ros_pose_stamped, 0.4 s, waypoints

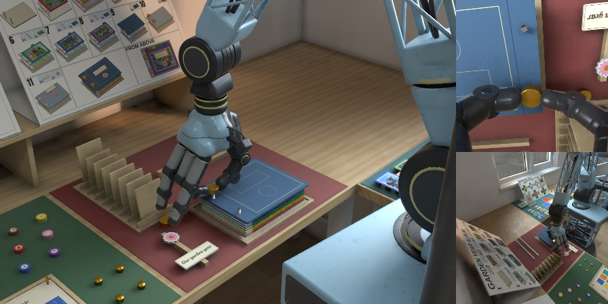R 491 116 62, 0 0 -100, 3 100 0, 20, tips 0 -23 157, 30 106 172, 0 20 159, -30 95 177. Camera -335 735 747, 68 -54 -50, -62 -78 0
pose: {position: {x: 0.4907, y: 0.1162, z: 0.0616}, orientation: {x: 0.013, y: 1.000, z: 0.000, w: 0.000}}
gripper: {position: 0.0196}
thumb: {thumb_x: 0.0000, thumb_y: -0.0234, thumb_z: 0.1574}
index: {index_x: 0.0303, index_y: 0.1058, index_z: 0.1718}
middle: {middle_x: 0.0000, middle_y: 0.0196, middle_z: 0.1591}
ring: {ring_x: -0.0303, ring_y: 0.0946, ring_z: 0.1767}

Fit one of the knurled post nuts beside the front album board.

pose: {position: {x: 0.4913, y: 0.1161, z: 0.0561}, orientation: {x: 0.013, y: 1.000, z: 0.001, w: 0.000}}
gripper: {position: 0.0047}
thumb: {thumb_x: 0.0000, thumb_y: -0.0193, thumb_z: 0.1556}
index: {index_x: 0.0303, index_y: 0.1081, index_z: 0.1696}
middle: {middle_x: 0.0000, middle_y: 0.0127, middle_z: 0.1562}
ring: {ring_x: -0.0303, ring_y: 0.0945, ring_z: 0.1767}
